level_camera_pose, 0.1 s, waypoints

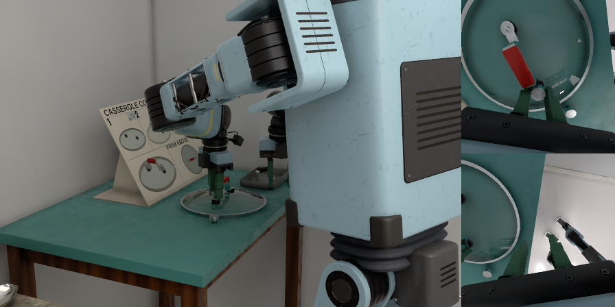R 131 445 1462, 0 100 2, 100 0 -5, 38. L -41 479 1480, 1 100 0, 50 0 -87, 23. Base. Camera 528, 0 24 97, 100 0 0
R533611616500600502600500495038 L490620620501600500550500413023 B500500500

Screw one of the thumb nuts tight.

R533611616500600501600500495038 L490620620501600500549500413015 B500501500
